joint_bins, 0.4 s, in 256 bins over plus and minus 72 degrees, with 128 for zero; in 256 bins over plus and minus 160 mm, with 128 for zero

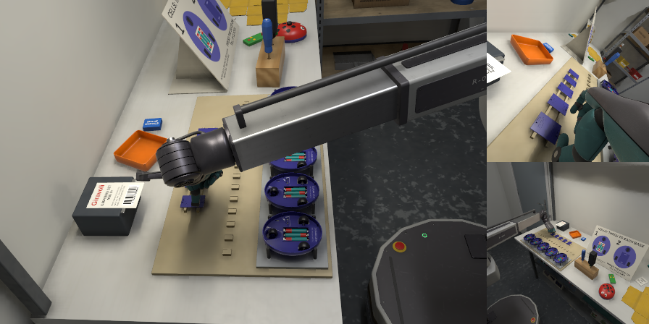R joints -19 83 280 -35 -97 111, 773 131 48, -1 -1 -100, -4 -100 1, 21, tips 17 20 105, 17 76 105, 6 36 87, -9 31 78, -18 32 70. Torso joints 689. Base. Camera 546 790 778, 13 -71 -69, -99 -8 -10

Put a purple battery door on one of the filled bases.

127 127 136 128 129 128 59 128 128 128 128 128 128 128 128 128 128 128 128 128 128 128 128 128 128 128
